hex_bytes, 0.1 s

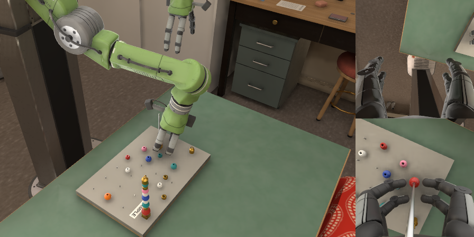R -15 694 723, -27 96 5, 16 0 99, 29, tips 18 -23 130, 18 22 130, -18 19 129, -18 -19 129. L 27 503 1026, 0 100 0, -34 0 -94, 126, tips 18 74 147, 18 -74 147, -18 -74 147, -18 74 147. Base. Camera 726, 2 63 77, 100 -4 0

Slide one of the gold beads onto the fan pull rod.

7FF7FE7ED800800800CD38008348018007D97FF8007DD7FF8008237FF800800800800800800000800800800800800800800800800800800800800800800
